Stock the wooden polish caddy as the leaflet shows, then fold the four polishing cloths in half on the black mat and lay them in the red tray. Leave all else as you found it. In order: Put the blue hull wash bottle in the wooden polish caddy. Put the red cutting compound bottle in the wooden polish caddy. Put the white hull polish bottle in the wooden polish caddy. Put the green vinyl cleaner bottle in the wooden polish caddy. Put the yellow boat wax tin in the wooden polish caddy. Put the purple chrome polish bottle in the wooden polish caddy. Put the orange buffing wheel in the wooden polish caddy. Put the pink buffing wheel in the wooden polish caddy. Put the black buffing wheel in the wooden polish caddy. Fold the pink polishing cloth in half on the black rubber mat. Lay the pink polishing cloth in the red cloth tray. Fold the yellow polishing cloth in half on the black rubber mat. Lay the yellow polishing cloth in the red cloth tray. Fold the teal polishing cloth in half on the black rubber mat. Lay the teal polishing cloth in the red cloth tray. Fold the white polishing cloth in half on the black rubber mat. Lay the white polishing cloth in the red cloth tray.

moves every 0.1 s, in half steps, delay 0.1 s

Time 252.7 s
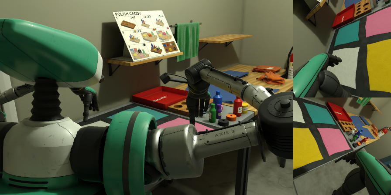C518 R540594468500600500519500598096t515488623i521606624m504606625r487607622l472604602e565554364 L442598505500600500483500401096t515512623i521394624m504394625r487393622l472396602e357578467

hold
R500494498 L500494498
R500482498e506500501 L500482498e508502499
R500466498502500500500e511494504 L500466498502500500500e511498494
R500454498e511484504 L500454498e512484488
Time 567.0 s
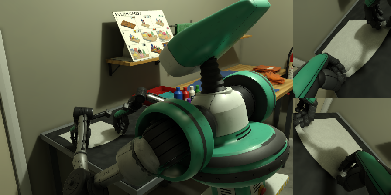C518 R467641551499600501412499547012t516538622i520562625m504567624r487561622l472563609e570618536 L430641514499600501543501410000t517453621i522441624m504444623r488446622l472444609e455621413

Rt502514495i500491497m500494499l500499500
Rt502514494i500489496m501494498r500499500
Rt501511495i500488496m501495499r500498500l500498500
R503512497t501512495m500495499
Rr500498500
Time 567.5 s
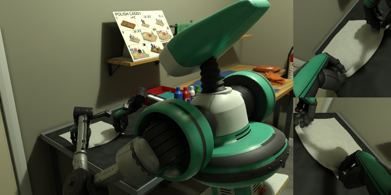C518 R467641551499600501412498548000t517548620i521562624m504561624r487560622l472561609e570618536 L430641514499600501543501410000t517453621i522441624m504444623r488446622l472444609e455621413

Rt501512494i499487496l500499500
Rt501513494i499486496m500495498r500498500l500498500
hold
Rm501494498
Ri500485495r500499500
Rt502514493l501499500
hold
R503512497 L500502500
R503510497 L501500499
R504506496m500494498r500499500 L501498499
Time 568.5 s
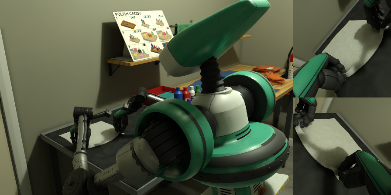C518 R467641551499600501412498548000t517548620i520561625m504560624r487557622l473559609e570618536 L430641514499600501543501410000t517453621i522441624m504444623r488446622l472444609e455621413

R506502495 L503494497
R504498493i500484495 L504490496
R504494493t501515493l500499500 L504488496
R507492493 L506488495
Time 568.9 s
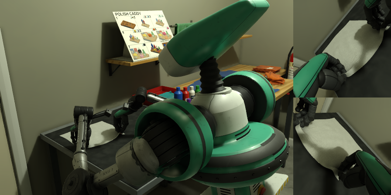C518 R467641550500600500412500547000t517547620i521561625m504560624r487556622l473559609e570618536 L430640513499600501543501410000t517453621i522441624m504444623r488446622l472444609e455621413

R507492493500502500500t501516492i499484494m500494498r500499500 L506490492
R512494489l500499500 L510494488
R515494486 L513496485
R518496484t501517492r500499500 L516496482
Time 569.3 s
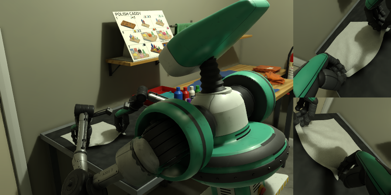C518 R469639548500600500412499548000t517547621i522560625m504559625r487555622l473557609e572619536 L432638511499600501543501410000t517453621i522441624m504444623r488446622l472444609e454621411

R516496482 L518496481
R518496481 L518498481
R518496481l500499500 L516496482
R516496482m500494498 L516496482
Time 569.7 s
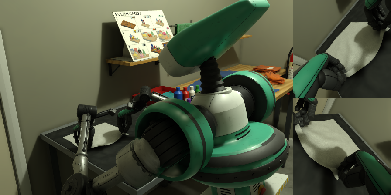C518 R473638544500600500412499548000t517547621i522561626m504559625r487554622l473557609e575620536 L436637507499600501543501410000t517453621i522441624m504444623r488446622l472444609e455622407

R516496482i498483494 L519498482e496500481
R518498484 L519498482
R519498482m501493497 L516496482
R516496482t502518491r500499500 L515496483
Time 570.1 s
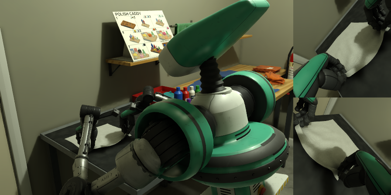C518 R476638541500600500412499548000t517547621i521560626m504559625r487554622l473556609e577620536 L439637504499600501543501410000t517453621i522441624m504444623r488446622l472444609e454623404

R513494485 L513496485
R510494490 L510494488
R509494492 L509492492
R506494495l500499500 L506494495
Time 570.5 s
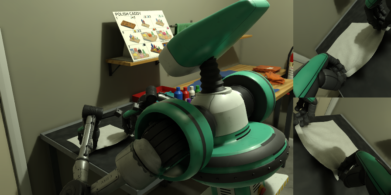C518 R479637537500600500412499548000t517547621i521560626m504558625r487553622l473556609e579621536 L442636501499600501543501410000t517453621i522441624m504444623r488446622l472444609e454623401

R504494493 L506494495
R503494494 L504494496
R503496497 L503496497
hold
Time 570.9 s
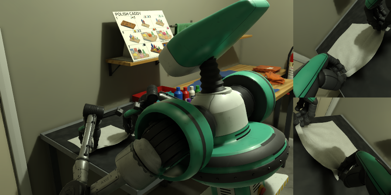C518 R480635536500600500412499548000t517547621i521560626m504558625r487553622l473555609e579620536 L443634500499600501543501410000t517453621i522441624m504444623r488446622l472444609e454623401

hold
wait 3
L501500501
hold
hold
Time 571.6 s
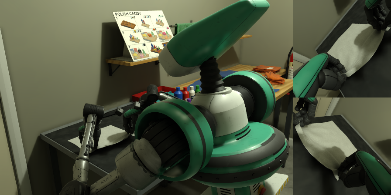C518 R480635536500600500412500548000t517547621i521560626m504558625r487553622l473555609e579620536 L443635500499600501543501410000t517453621i522441624m504444623r488446622l472444609e454623401

hold
R500496500 L500496500
R499494501 L499494501
R496488504 L496490504501502499500
R493484507 L493486507
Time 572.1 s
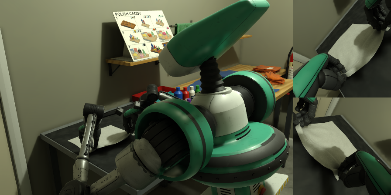C518 R480635537500600500412500548000t517547621i521560626m504558625r487553622l473555609e579620536 L443634500499600501543501410000t517453621i522441624m504444623r488446622l472444609e454623402

R491480508501500501500 L491482508
R491478508 L491482508
R491478511501498501500 L490480512501500501500
R488478514 L488480514
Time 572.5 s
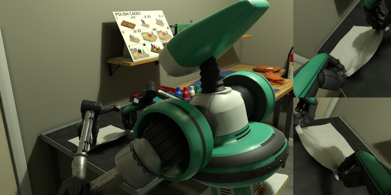C518 R478631538499600501412499548000t517547621i521560626m504558625r487553622l473555609e576618537 L441630502500600501542501409000t517453621i522441624m504444623r488446622l472444609e453621405

R484478518 L485480517
R481480521 L481480521
R479480522 L477482522
R478480523 L475482523
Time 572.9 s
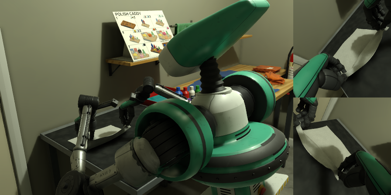C518 R474626543499600501412499547000t517547621i521560626m504558625r487553622l473555609e572616538 L437626506499600502542502409000t517453621i522441624m504444623r488446622l472444609e452618410

R477480525 L477480525
R475482526 L477482525
R475488526 L476486528
R474490527 L474490530
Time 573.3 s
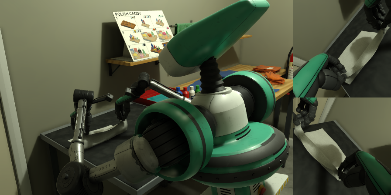C518 R469622548499600501412499547000t517547621i521560626m504558625r487553622l473555609e566612538 L432622512499600502542502409000t517453621i522441624m504444623r488446622l472444609e451614416

R471496530 L472496532
R469500532i499482493 L469500532
R469502532 L468500533
R471502533 L469500532
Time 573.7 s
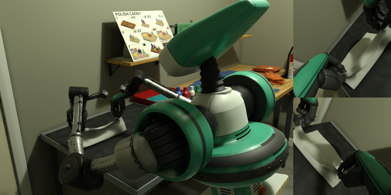C518 R463622555499600501412499547000t516547621i520560626m504558625r487553622l473555609e561609538 L426622518500600501542501409000t517453621i522441624m504444623r488446622l472444609e451610422

R471500530t502518491 L472502529
R477502525 L477502525
R484500518 L484500518
R491500511 L488498511
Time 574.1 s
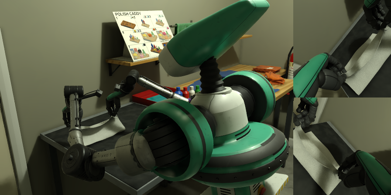C518 R457623561499600501412499547000t516547621i520561626m504558625r487553622l473555609e556607537 L420622524500600501542501409000t517453621i522441624m504444623r488446622l472444609e452607427

R496498504
hold
hold
L500500500
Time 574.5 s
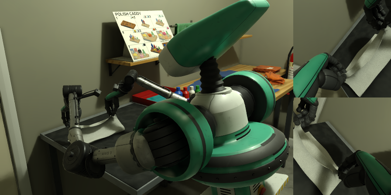C518 R456622562499600501412499547000t516547621i520561626m504558625r487553622l473555609e556606537 L419622525499600502542502409000t517453621i522441624m504444623r488446622l472444609e452607428

hold
R499502501 L499502501
R497504506 L497504503
R496508507e499494501 L496508507
R493510510e499494501 L493512510499498501500
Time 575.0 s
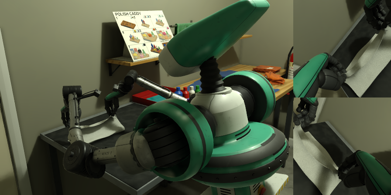C518 R456623562499600501412499548000t516547621i520561626m504558625r487553622l473555609e555606536 L419623526499600502542502409000t517453621i522441624m504444623r488446622l472444609e452607428

R490516512 L488514514
R488520514 L488518517
R488520517500502500500 L485518517
R487518515 L487520515
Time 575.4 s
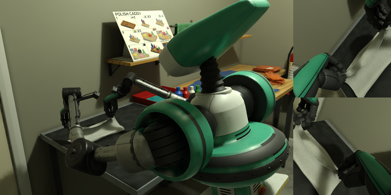C518 R453627565499600501412499548000t516547621i520561626m504558625r487553622l473555609e554605536 L416627529499600501543501410000t517453621i522441624m504444623r488446622l472444609e454605432

R488518514 L488518514
R490516512 L488518514
R491516511 L490516512500498500500
R493516510 L493516510
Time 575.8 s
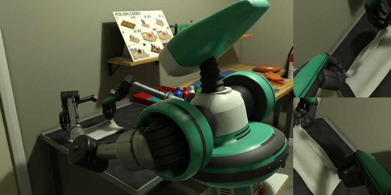C518 R451631568499600501412499548000t516547621i520561626m504558625r487553622l473555609e551605535 L413631532499600501543501410000t517453621i522441624m504444623r488446622l472444609e455604435

R493518510 L491518508
R493516510 L491518508
R494516508 L494516508
R494516508 L494514508
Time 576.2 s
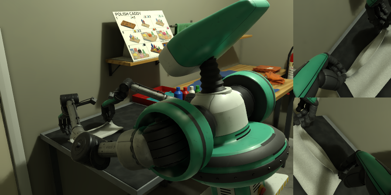C518 R449635571499600501412499548000t516547621i520561626m504558625r487553622l473555609e550605534 L412635534499600501543501410000t517453621i522441624m504444623r488446622l472444609e456603437

R496514507 L493514507
R496512507 L494512505
R496508504 L496508504i498514495
R499504501 L497504503
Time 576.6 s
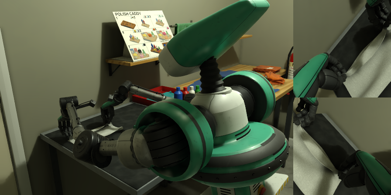C518 R448638572499600501412499548000t516547621i520561626m504558625r487553622l473555609e548605533 L410638536499600501543501410000t517453621i522441624m504444623r488446622l472444609e457603439

hold
hold
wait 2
L501498499500502500500
R501496499500498500500 L503496497
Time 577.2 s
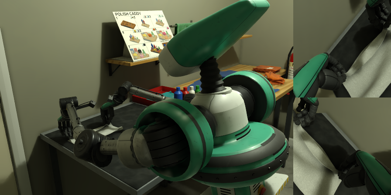C518 R448638572499600501412499548000t516547621i520561626m504558625r487553622l473555609e548605533 L410638536499600501543501410000t516453621i520442625m504444623r488446622l472444609e457602439

R503490497500494500500 L502492496500504500500i500515495
R504486496500492500500 L503488494500506500500
R507484493499492499500 L507482493500510500500t502483491m500503499
R509482492499490499500 L509482492500512500500t502482491l500501500
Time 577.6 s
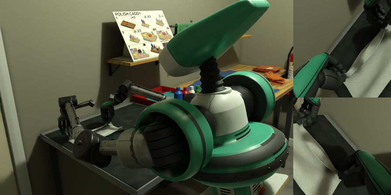C518 R449636571499600501410499544000t516547621i520561626m504558625r487553622l473555609e549605533 L411637535499600501540501408000t516453621i522442625m504444623r488446622l472444609e457603438

R507480493500490500500 L507480493500510500500r500501500
R507480493500490500500 L507480493500510500500
R509482492500488500500 L507482490497512500500
R510484490500486500500 L507484490499514499500
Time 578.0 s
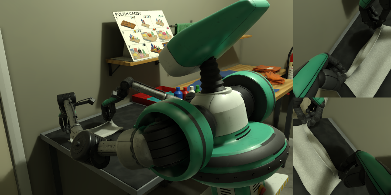C518 R450632570499600501407499536000t516547621i520561626m504558625r487553622l473555609e551604535 L412632533499600500531501405000t516453621i522442625m504445623r488447622l472444609e455602436

R510486490499486499500 L510484490500514500500
R509486489499486499500 L512486489500514500500
R510484488500484500500 L510486488500516500500i498515494
R512486489500482500500 L510486488500518500500
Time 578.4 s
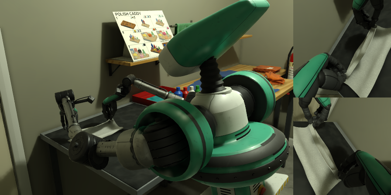C518 R452629568500600501404500527000t516547621i520561626m504558625r487553622l473555609e552604536 L414630531499600500522501402000t516453621i522442625m504445623r488447622l472444609e455602435

R512486489500482500500 L510486488499518499500
R512486489500484500500 L510488488499516499500
R513488488499484499500 L510486488500516500500
R512488489499484499500 L512488486500516500500
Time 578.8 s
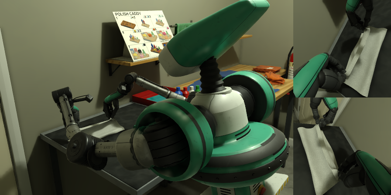C518 R455627565500600500401500513000t516547621i520561626m504558625r487553622l473555609e554604537 L417627529500600500507500400000t516453621i520442625m504445623r488447622l472444609e453602433

R510486490500486500500 L509488489499514499500
R509488492500488500500 L507490490499512499500
R506494495499490499500 L506492495500510500500
R504496496 L504496496
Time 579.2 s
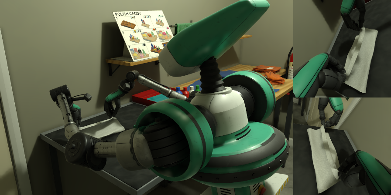C518 R457624563500600500400500504000t516547621i520561626m504558625r487553622l473555609e555603537 L419624527500600500498500400000t516453621i520442625m504445623r488447622l472444609e453602433

R503498497500498500500
hold
hold
R499500501 L500500500500502500500
R499504501 L499502501
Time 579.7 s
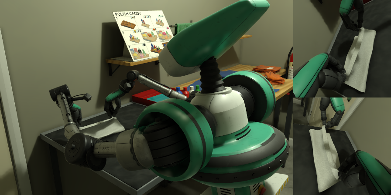C518 R457624563500600500400500503000t516547621i520561626m504558625r487553622l473555609e555604537 L419624527500600500498500400000t516453621i520442625m504445623r488447622l472444609e453602433

R497508503 L496506504
R496510504 L494512505
R493512507 L494514505
R494516508 L493516507
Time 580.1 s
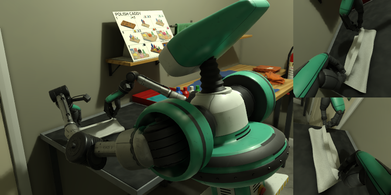C518 R456626564500600500400500503000t516547621i520561626m504558625r487553622l473555609e554604537 L418626528500600500497500400000t516453621i520442625m504445623r488447622l472444609e453601434

R494518508499498501500 L491516508
R493518507 L491518508499500501500
R493516507 L493516507
R493516507 L493514507
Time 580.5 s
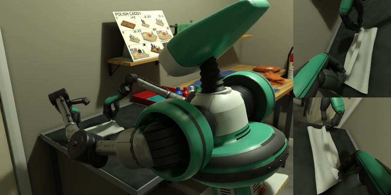C518 R454630565500600499400500502000t516547621i520561626m504558625r487553622l473555609e552604536 L416630529500600499497499400000t516453621i520442625m504445623r488447622l472444609e454600436

R494514505 L493514507
R496514504 L494516505
R496516504 L496516504
R497516506 L496514504
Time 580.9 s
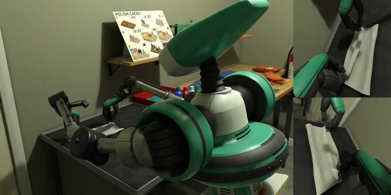C518 R453634567500600499400500502000t516547621i520561626m504558625r487553622l473555609e551604535 L415634531500600499497499400000t516453621i520442625m504445623r488447622l472444609e455600438

R496514504 L496514504
R496514504 L496514504
R497512503 L497512503
R498510504 L497510503
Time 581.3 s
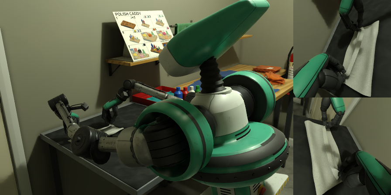C518 R452637568500600499400500502000t516547621i520561626m504558625r487553622l473555609e550604534 L414637532500600499497499400000t516453621i520442625m504445623r488447622l472444609e456599439

R499506501 L497506503
R500502500 L499504501
R500502500
hold
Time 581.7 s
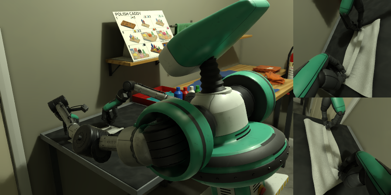C518 R452638568500600499400500502000t516547621i520561626m504558625r487553622l473555609e550604534 L414638532500600499497499400000t516453621i520442625m504445623r488447622l472444609e457599440

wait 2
R500498500 L500500500
R499498501500502500500 L499500501
R497498503t501511495i501486495m500495498r500501500l500501500 L497500503500498500500t502489495i500512496m500502500r500499500l500499500
R497500503501502501500t500498501i501493498m500499500r500504500l500505500 L497500503t500502501i500504499m500498502r500496500l500496500
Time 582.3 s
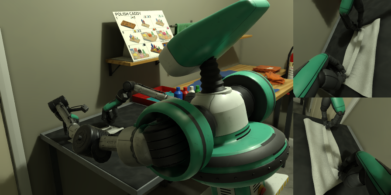C518 R451638568500600499400500503000t516547621i520561626m504558625r487553622l473555609e549604534 L413638532500600499497499400000t516453621i520442625m504445623r488447622l472444609e457598440

R498500504501504501500t499488503i501498499m500501500r500506500l500506500 L497500503500496500500t499511503i500499500m500496502r500494500l500494500
R498500504t498486503i500499499m500502500r500506500l500506500 L497498503t499513503i500498500m500495501r500494500l500494500
R497498503501502499500t499485502i500502500m500503500r500505500l500505500 L497498503500498500500t500514503i500496500m500495501r500495500l500495500
R496498501501502499500t500493501l500503500 L498498504501498499500t500507501i500498500m500498500l501498500
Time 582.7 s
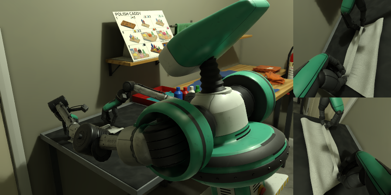C518 R451639569499600500400499505006t515538624i521558625m504559625r487559621l473561609e549604534 L413638533500600499499499400006t515462624i521441625m504441625r488441622l472439609e457598441

R497498503500504500500t500496500i500504500m500503500r500503500l500504500 L497498503501496499500t500504500i500497500m500497500r500497500l501497500
R497498503m500503500r500503500 L496498504l500498500
R497496503500504500500t500498500i500504500m500504500r500504500l500504500 L496496504501496501500t500503500i500496500m500496500r500496500l500496500
R496494504500506500500t500498500 L498492504501494501500t500502500m500498500
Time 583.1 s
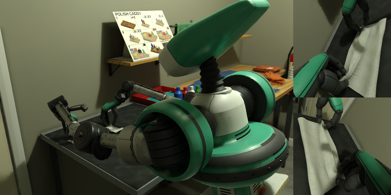C518 R450638570500600500400500507018t515530624i521563625m504563625r487563621l472566609e548603533 L412638534501600500501500400018t515469624i521437625m504437625r488437622l473435609e458596442

R497488506500508500500t500497500i500503500m500503500r500503500l500503500 L497490503500492500500t500503500i500497500m500497500r500496500l500496500
R496484504500510500500i500503500r500502500 L496484504500490500500i500498500
R496482504500510500500t500497500i500503500m500503500r500503500l500503500 L496482504500490500500t500503500i500497500m500497500r500497500l500497500
R496482504500510500500 L496482504500490500500
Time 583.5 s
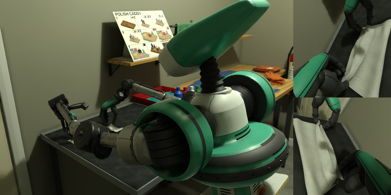C518 R449636571500600500401500514024t515527624i521567625m504567625r487567622l472569609e547602533 L411636535500600500508500400024t515472624i521434625m504434625r488433622l472431609e457595442

R496480504500512500500t500497500i500502500m500503500r500503500l500503500 L496482504500488500500t500503500i500497500m500497500r500497500l500497500
R496482504500512500500t500497500i500502500 L497482506500488500500r500498500
R497484503501508501500i500502500m500502500r500502500l500502500 L496484504500492500500t500503500i500498500m500498500r500498500l500498500
R499490501500506500500 L497488503500494500500
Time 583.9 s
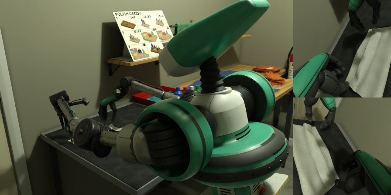C518 R448632572500600500402500521030t515525624i521569625m504569625r487570622l472572609e547600534 L410633536501600500515500401029t515475624i521431625m504431625r488430622l472428609e457594443

hold
R500498500
hold
hold
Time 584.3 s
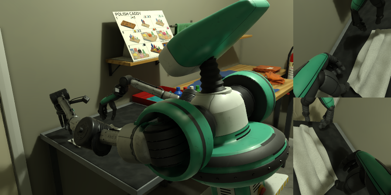C518 R448631572500600500403500524032t515523624i521570625m504571625r487571622l472573609e546600534 L410631536501600500518500402032t515477624i521430625m504430625r488429622l473427609e457594443

R503500497501504501500t500501500r500499500 L503498497500498500500t500499500r500501500
R506500495501508501500t500502500i500498500m500498500r500498500l500498500 L506500495500494500500t500498500i500502500m500502500r500502500l500502500
R510500490500512500500t501504500m500499500e518510508 L510502490501488501500t501495500m500501500
R513500488500516500500t500502500m500498500r500498500 L513502488501482501500t500498500m500502500r500502500
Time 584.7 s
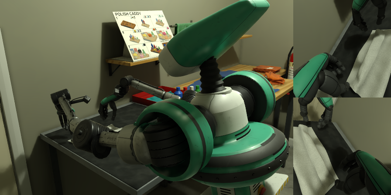C518 R449631571499600500404499529029t515525624i521569625m504569625r487569622l472571609e549602534 L411631535500600501523501403029t515475624i521431625m504431625r488431622l472429609e456597440

R515502486500520500500t500503500i500499500r500498500l500497500 L516502488500480500500t500497500i500501500r500503500l500502500e488530470
R516504485501522501500t501509498i500495499m500497499r500496500l500496500 L517502486500480500500t501491498i500505499m500503499r500504500l500504500e490524471
R516502485501522501500t500502500i500496500m500496500 L516502485500478500500t500498500i500504500m500504500
R516500485500520500500t500505499i500497500m500498500r500496500l500496500 L517500486501478501500t500494499i500503500m500502500r500504500l500504500
